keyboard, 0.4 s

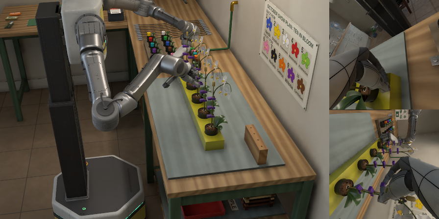R 135 925 1636, 70 71 11, -16 0 99, 0, tips 18 42 122, 19 66 124, 7 49 67, -11 47 59. L 67 1099 2086, 14 98 -15, 78 -1 63, 0, tips 19 -46 120, 20 -55 121, 7 -49 67, -11 -47 60. Base. Camera 1163, -1 54 84, 100 2 0

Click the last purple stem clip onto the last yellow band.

R> d17 r2 s2 i1 q4
